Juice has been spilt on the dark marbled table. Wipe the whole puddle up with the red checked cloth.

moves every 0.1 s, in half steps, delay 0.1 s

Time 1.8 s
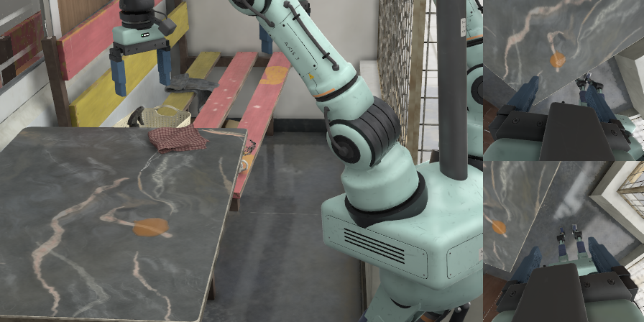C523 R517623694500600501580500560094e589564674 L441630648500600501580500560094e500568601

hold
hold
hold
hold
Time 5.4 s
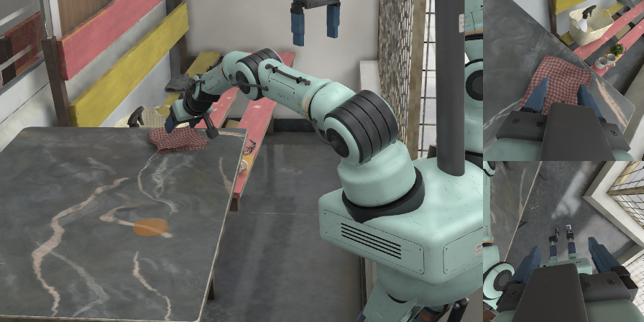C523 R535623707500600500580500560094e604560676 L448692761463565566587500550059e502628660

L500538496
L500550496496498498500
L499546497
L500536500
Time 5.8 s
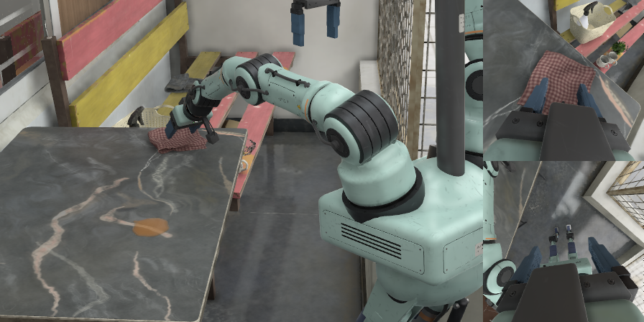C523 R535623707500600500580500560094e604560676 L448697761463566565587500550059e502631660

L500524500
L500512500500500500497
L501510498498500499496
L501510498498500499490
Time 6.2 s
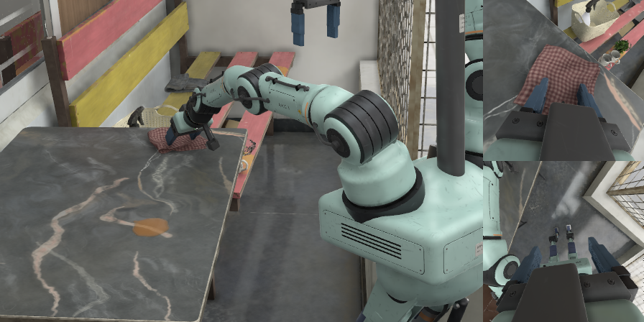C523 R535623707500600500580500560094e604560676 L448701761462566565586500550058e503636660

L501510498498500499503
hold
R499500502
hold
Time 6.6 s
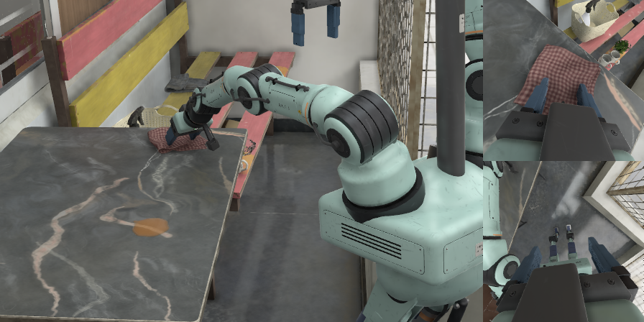C523 R536623707500600500580500560094e604560676 L448701761462566565586500550058e502636660

hold
hold
L503510499498500499490
L503510499498500499490
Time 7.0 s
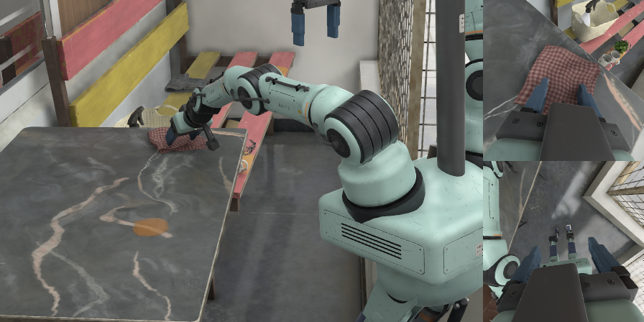C523 R536623707500600500580500560094e604560676 L448701761462566565586500550058e502636660

L503510499498500499490
L501510498498500499490
L501510498498502499490
L501510498498502499490
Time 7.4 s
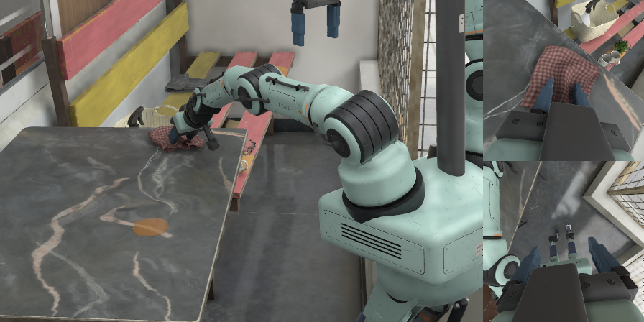C523 R536623707500600500580500560094e603560676 L448701761462566565586500550039e503636660

L502510496498500499490
L502510496496500498490
L502508496496500498490
L501510498496500498490
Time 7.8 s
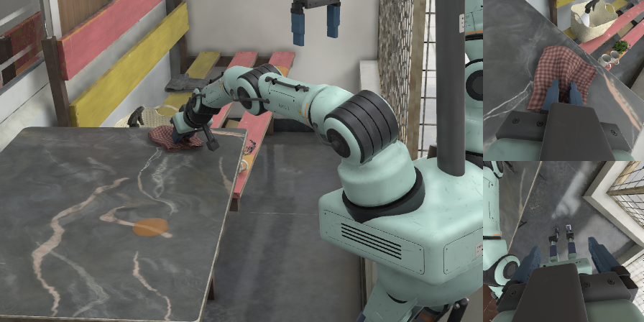C523 R535623707500600500580500560094e604560676 L448701761463566565587500550020e502636660

L501510498498500499490
L501510498498500499493
L502510496498500499494
L502510496497500501495
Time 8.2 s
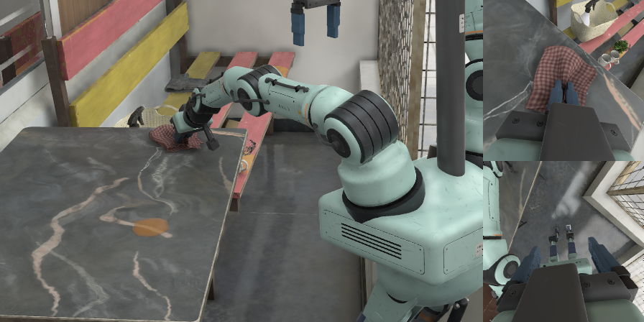C523 R536623707500600500580500560094e604560676 L448701761463566565587500550010e502637660

hold
hold
hold
hold
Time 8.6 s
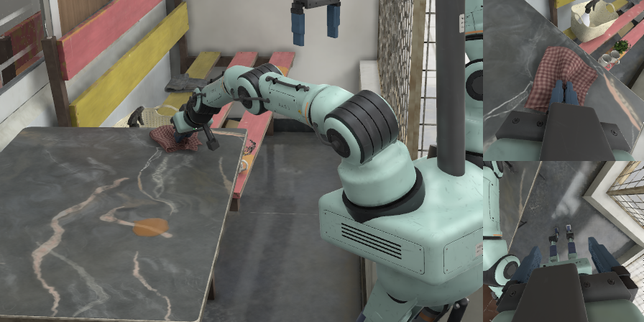C523 R536623707500600500580500560094e604560676 L448701761462566565587500550007e503636660

hold
L500506471495496493500
L499502442490490489500
L498498402484484483500
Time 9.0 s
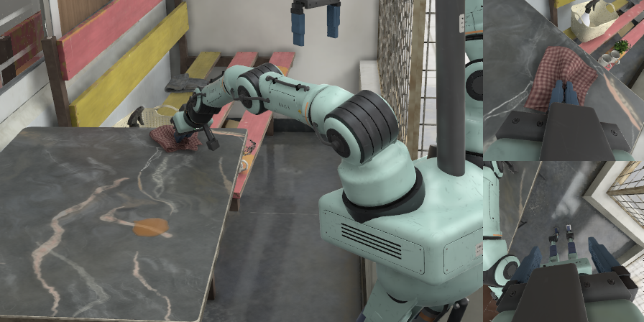C523 R535623707500600500580500560094e604560676 L448701760462566565586500550007e502635660

L496496374481480480500
L495496358480478477500
L495498353478476476500
L496500354478476476500
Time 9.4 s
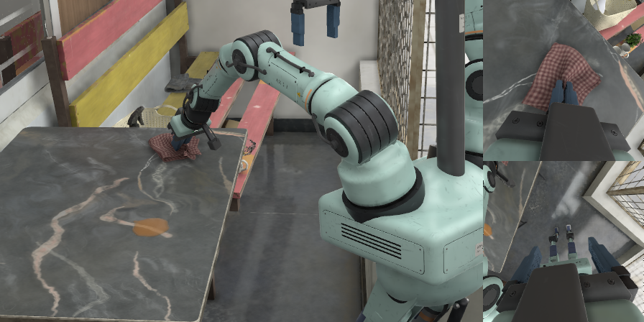C523 R535623707500600500580500560094e603560676 L448700742464576555581496559007e500614656

L498502355478476476500
L498504355478476476500
L498504355478476476500
L498504355478476476500
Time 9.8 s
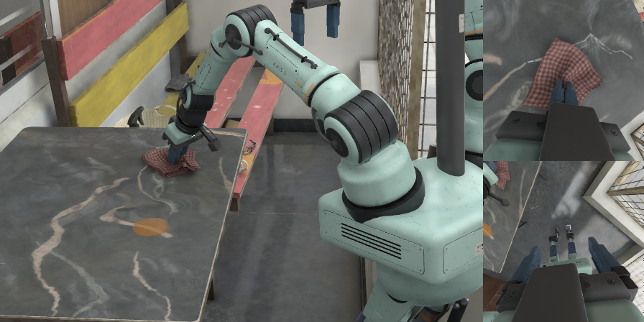C523 R535623707500600500580500560094e603560676 L447700718468586540571493570007e497600648

L498504355478476476500
L500506356478476476500
L500506356478476476500
L500506356480476477500
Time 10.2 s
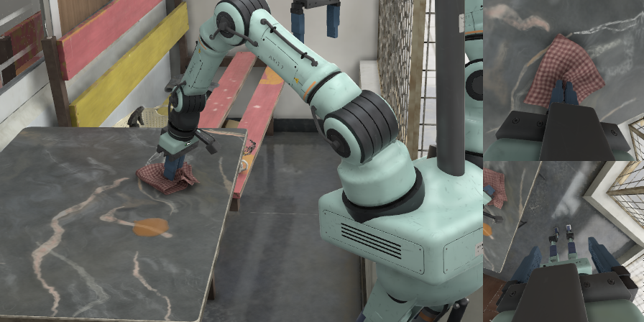C523 R535623707500600500580500560094e603560676 L447701694476594526560494580007e493592638

L500506356480476477500
L500508356478478476500
L500508356478478476500
L500508356481480480500
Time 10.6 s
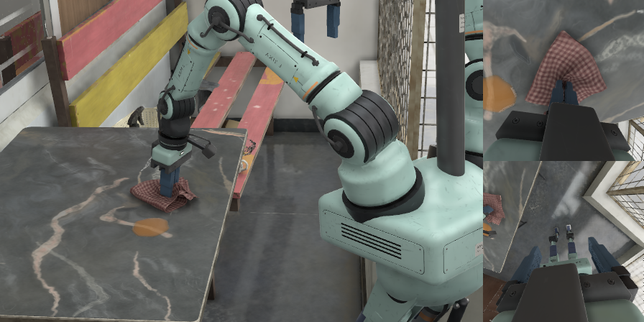C523 R535623707500600500580500560094e603560676 L447701671486598512548496588007e489587628

L500508360485484484500
L500508380490490489500
L498506406
L499506442
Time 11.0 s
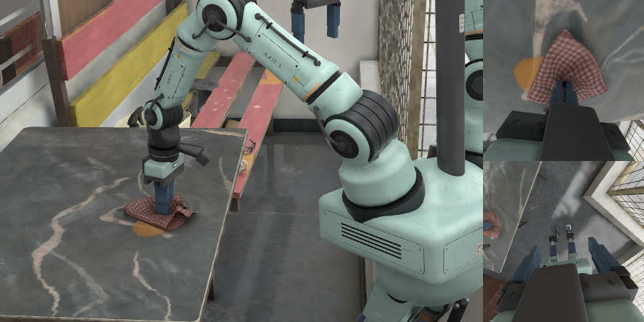C523 R536623707500600500580500560094e604560676 L447702648495600503539499592007e486584618

L499508471498500499500
hold
hold
hold
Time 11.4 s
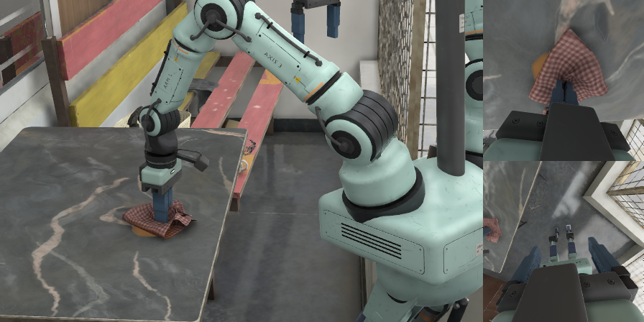C523 R535623707500600500580500560094e603560676 L447702641496600503538499592007e486583614

hold
L502506492
L506508483
L507508466
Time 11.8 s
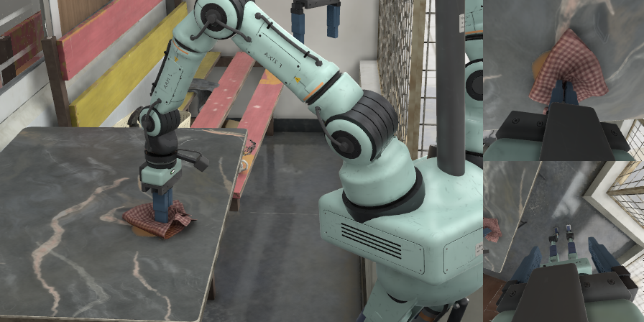C523 R535623707500600500580500560094e603560676 L447702641496600503538499592007e486582613

L505508447
L496508434
L483508430
L470508441
